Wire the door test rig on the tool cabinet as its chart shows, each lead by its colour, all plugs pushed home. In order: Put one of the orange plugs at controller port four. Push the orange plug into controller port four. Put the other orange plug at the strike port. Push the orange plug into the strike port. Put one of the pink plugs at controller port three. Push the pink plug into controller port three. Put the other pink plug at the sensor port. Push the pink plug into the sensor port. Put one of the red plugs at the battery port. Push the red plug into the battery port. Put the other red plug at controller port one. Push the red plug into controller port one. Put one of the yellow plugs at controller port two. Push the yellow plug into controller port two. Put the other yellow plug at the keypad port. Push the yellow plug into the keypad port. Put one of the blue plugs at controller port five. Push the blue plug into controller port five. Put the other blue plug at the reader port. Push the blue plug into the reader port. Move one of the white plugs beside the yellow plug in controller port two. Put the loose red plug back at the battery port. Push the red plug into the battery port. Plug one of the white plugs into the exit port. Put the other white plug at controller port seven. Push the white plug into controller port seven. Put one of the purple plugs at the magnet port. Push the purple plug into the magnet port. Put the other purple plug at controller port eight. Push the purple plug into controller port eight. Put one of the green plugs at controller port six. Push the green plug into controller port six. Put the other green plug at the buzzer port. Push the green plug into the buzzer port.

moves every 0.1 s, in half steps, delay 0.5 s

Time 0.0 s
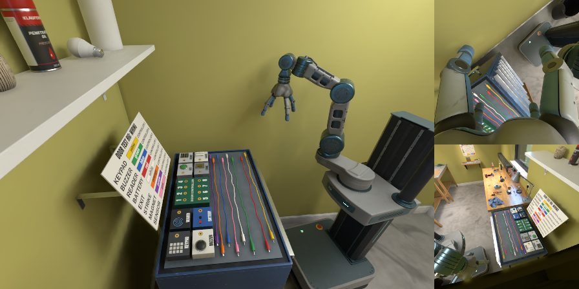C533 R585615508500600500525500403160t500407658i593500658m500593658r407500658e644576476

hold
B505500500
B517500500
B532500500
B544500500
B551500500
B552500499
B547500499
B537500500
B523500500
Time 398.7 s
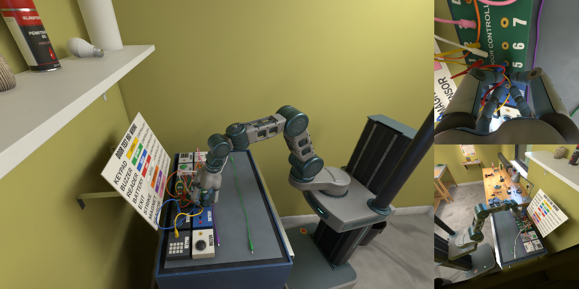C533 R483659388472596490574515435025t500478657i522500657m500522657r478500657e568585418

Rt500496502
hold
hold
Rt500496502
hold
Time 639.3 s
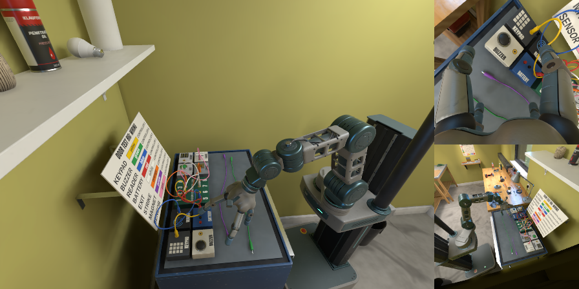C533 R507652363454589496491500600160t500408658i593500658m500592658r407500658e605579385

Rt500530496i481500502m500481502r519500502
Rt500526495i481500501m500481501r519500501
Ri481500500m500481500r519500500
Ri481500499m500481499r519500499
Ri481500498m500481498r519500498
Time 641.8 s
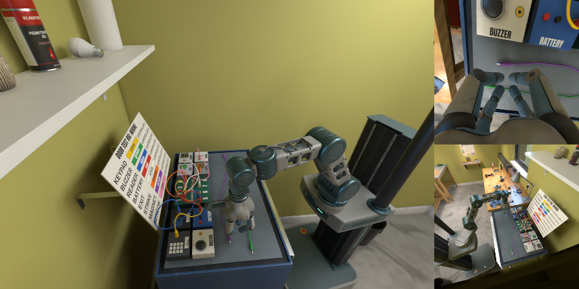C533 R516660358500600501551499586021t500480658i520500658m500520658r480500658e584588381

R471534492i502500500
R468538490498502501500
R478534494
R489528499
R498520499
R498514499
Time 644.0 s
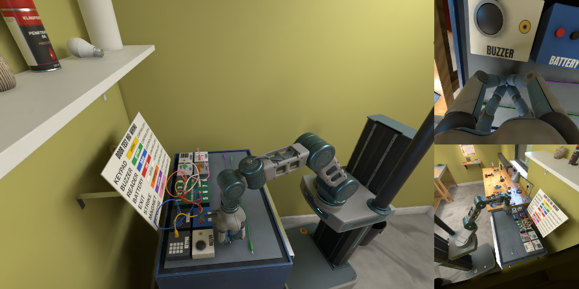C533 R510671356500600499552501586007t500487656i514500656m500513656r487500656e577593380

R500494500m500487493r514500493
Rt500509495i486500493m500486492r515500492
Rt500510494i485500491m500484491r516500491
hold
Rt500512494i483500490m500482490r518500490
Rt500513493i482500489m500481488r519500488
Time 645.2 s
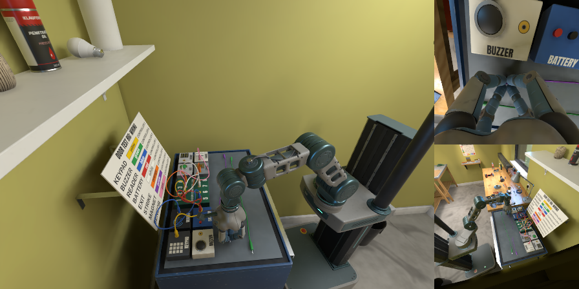C533 R510670356500600499552501586006t500487657i513500657m500512657r487500657e577593380

R510432574505456534500i474500482m500474482r527500482
R507444592511448539500t500518489i473500482m500473481r528500481e600456530
R498462602515446539500t500519489i472500481m500472481e591468528
R490478607521448538500t500520488i471500480m500471480r530500480
R483486611527448536500t500520487i470500479m500470478r530500478
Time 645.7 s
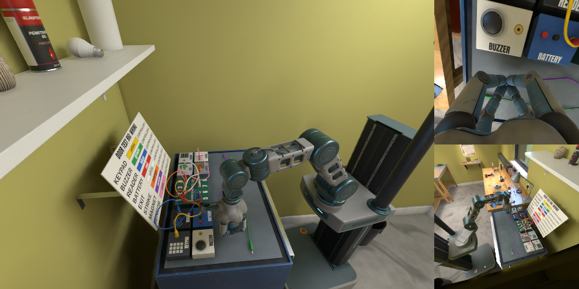C533 R510661359495600499546503589006t500487657i513500657m500512657r487500657e581589383

R480490614531450535500t500521487i469500478m500469478r531500478
R479492612533454534500t500522486i468500477m500468476r532500476
R477494610535456536500i468500476m500467475r533500475
R467500603536460538500t500523485i467500475m500466474r534500474
R454508594537466544500t500524484i466500474m500465473r535500473
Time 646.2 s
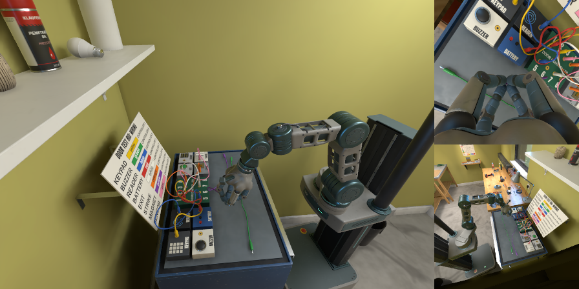C533 R509648382463593498501503600006t500487657i513500657m500512657r487500657e604578391

R444516580533476545500i465500473m500464472r536500472
R441526562526484542500t500525483i464500472m500464471r537500471
R449532541518490534500i463500471m500463470r537500470
R465536524510496520500t500526482i463500470m500462469r538500469
R480532510505498509500t500527481i462500469m500461468r539500468
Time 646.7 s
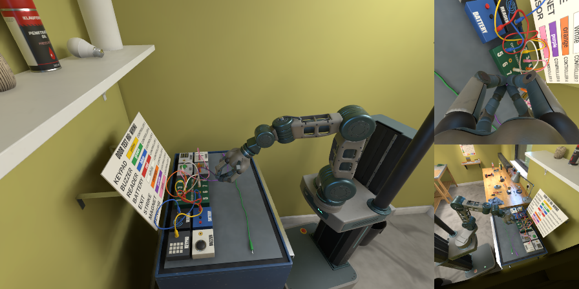C533 R501646412434575501465468588006t500487657i513500657m500512657r487500657e611576397

R489526499i461500468m500460467r540500467
R496516499
hold
R500502500
hold
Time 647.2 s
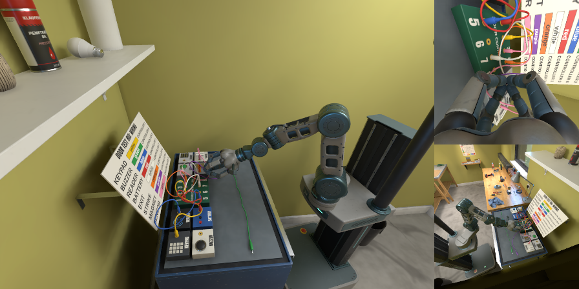C533 R487652426413550504469440573006t500488657i513500657m500512657r487500657e599578405

hold
hold
R502486499
R502466499
R501438504
R496418509499498498500
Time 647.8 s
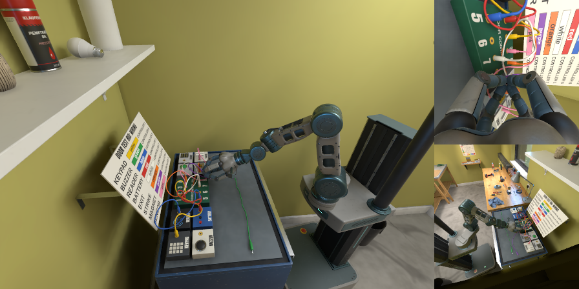C533 R486656427413549504469439573006t500488657i513500657m500512657r487500657e596579407

R486406516501496496500
R478406525500494494500
R466416534500492494500
R457432547498492494500
R449460564499492496500
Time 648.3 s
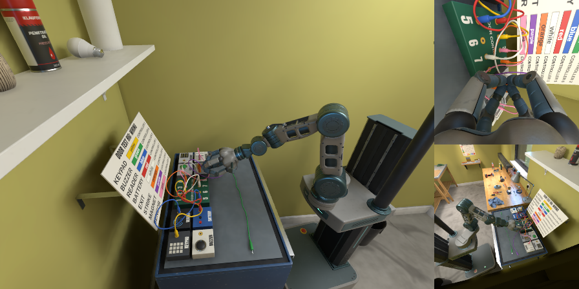C533 R486646427413549504469439573006t500488657i513500657m500512657r487500657e600578405

R444482576499492498500
R440494583499490498500
R438500584499490498500
R443510578499492498500
R448520567e439534565
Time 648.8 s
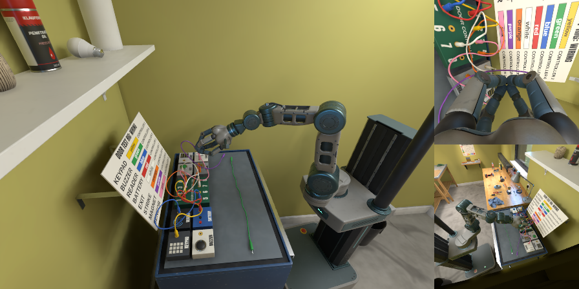C533 R478625436416554499461441571006t500488657i513500657m500512657r487500657e599577409

R456528552500498500500
R465534537
R475530528
R483520519501500502500
R491510507
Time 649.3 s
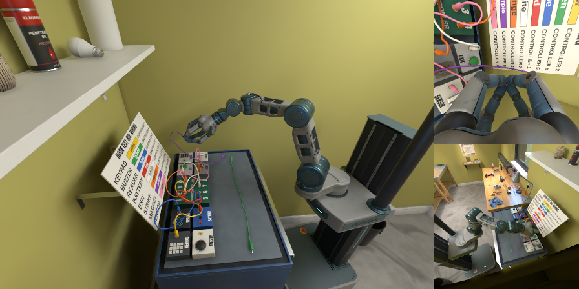C533 R462626456418557492454442568006t500488657i513500657m500512657r487500657e580582429

hold
hold
hold
hold
R501510502
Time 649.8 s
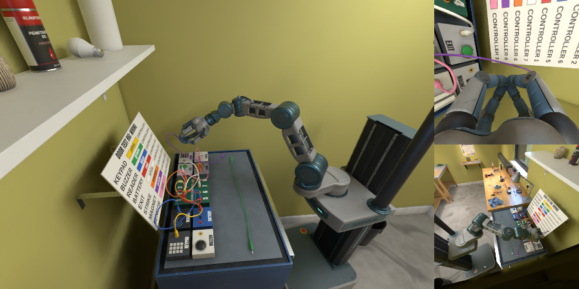C533 R455633464418557492453442567006t500488657i513500657m500512657r487500657e570588439

R500524500
R500542500
R500552500
R500554500
R498550499
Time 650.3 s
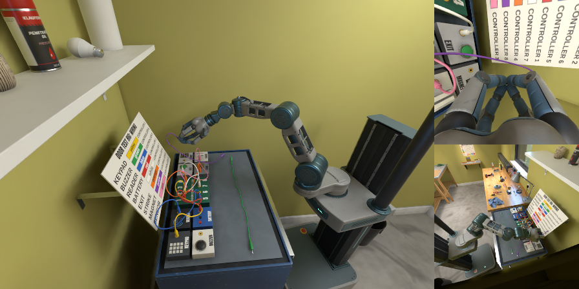C533 R455633464418556492454442567006t500488657i513500657m500512657r487500657e570589439

R496546499
R492540500
R491538498
R491536498
R491530498
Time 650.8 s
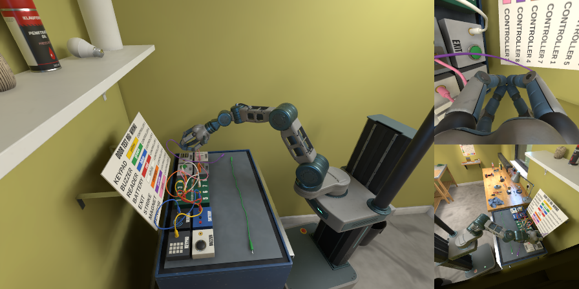C533 R454645464418556492454442567006t500488657i513500657m500512657r487500657e569590439

R491526498
R494520500
R494512500
hold
R500502500
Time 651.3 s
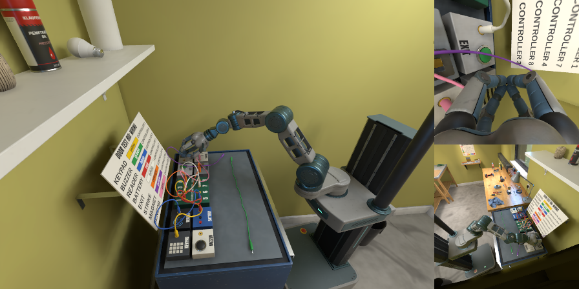C533 R452655464418557492454442567006t500488657i513500657m500512657r487500657e565594440

hold
hold
hold
hold
R502504499
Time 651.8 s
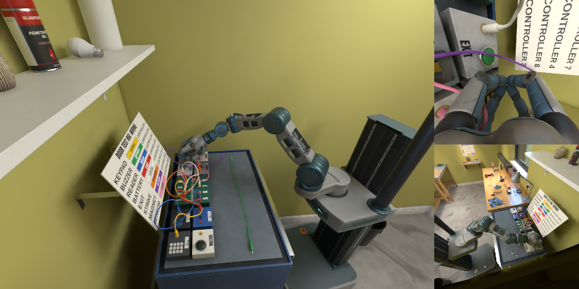C533 R451659464418557492454442567006t500488657i513500657m500512657r487500657e563596441

R506506500502500499500
R507510502
R506508500
R506508500
R504506501
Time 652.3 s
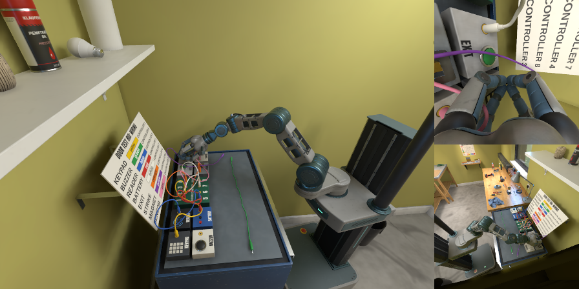C533 R451659464418557492454442567006t500488657i513500657m500512657r487500657e563596441

R502504501
hold
hold
hold
Rt500510494r521500486
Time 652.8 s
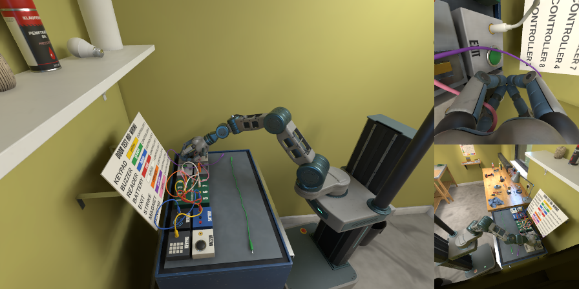C533 R453661464418557493454442567006t500488657i513500657m500512657r487500657e564596441

Rt500491500i474500483m500474483r493500500
Rt500488499m500474482
Rt500488499r493500500
Rt500496501
Rt500504501r500500501
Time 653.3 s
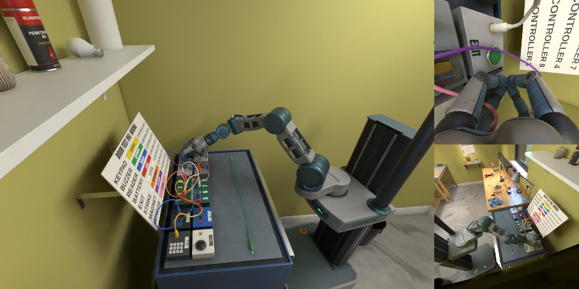C533 R453661464418556493454441567006t500488657i513500657m500512657r487500657e564596441

hold
hold
hold
hold
hold
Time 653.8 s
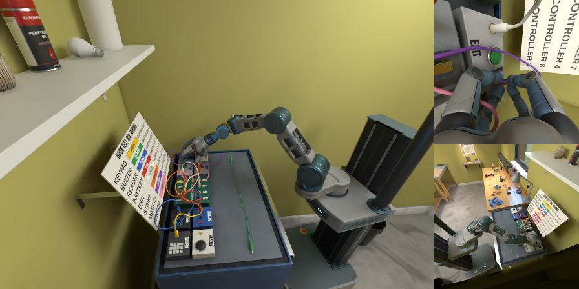C533 R453661464418557493454442567017t500477656i513500657m500512657r481500657e564596441

R504500501
R507498502499500498500
R511496501501500496500
R515494502500500494500
R517494501
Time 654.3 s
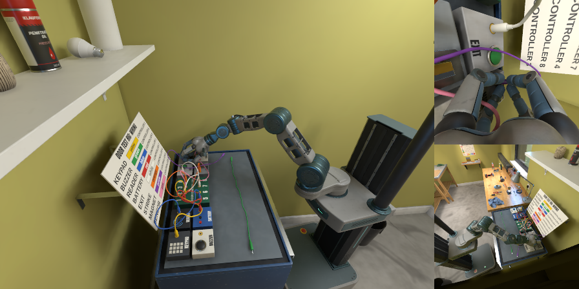C533 R453661464418557493454442567012t500481656i513500657m500512657r482500658e564596441

R515496502501500496500
R513498501501500496500
R511498501
R507500502499500498500
hold
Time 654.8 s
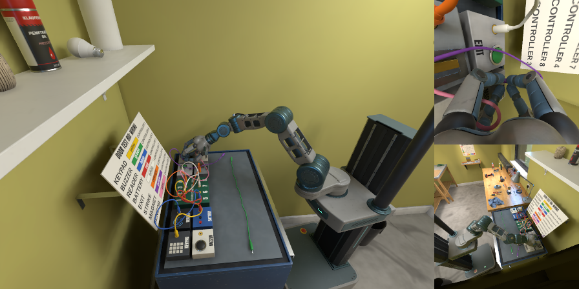C533 R455660464419559493452443567012t500481656i513500657m500512657r482500658e565594440

hold
hold
Rt500509501m500477485r507500500
hold
Rr507500500
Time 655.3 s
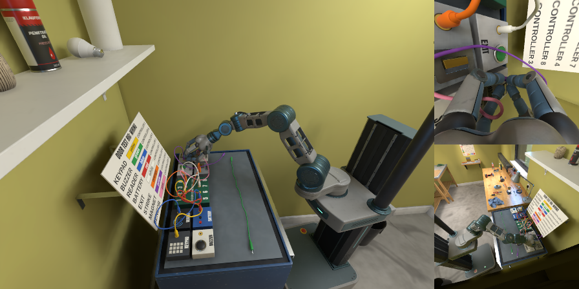C533 R458659465421561493451444566012t500481656i512500657m500512657r482500658e567593440

Rr504500500
hold
Ri478500486
hold
hold
hold
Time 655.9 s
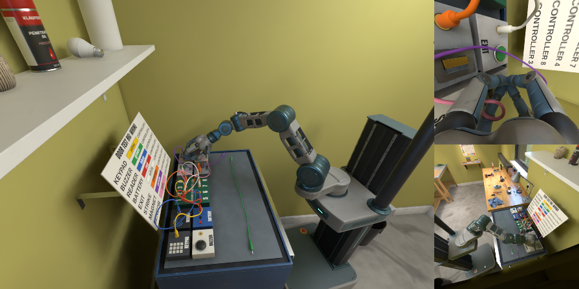C533 R458659465421561493451444566005t500488658i513500657m500513657r487500658e567593440

hold
R500502500
R500504500
hold
R500506500
hold
R500508500
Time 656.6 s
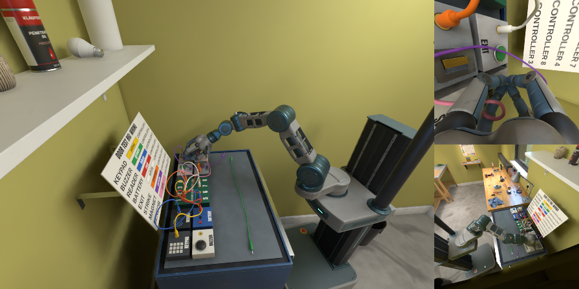C533 R458659465421561493451444566005t500489658i513500657m500513657r488500659e567593440

hold
R500500500500500500500
R500500500499500498500
hold
hold
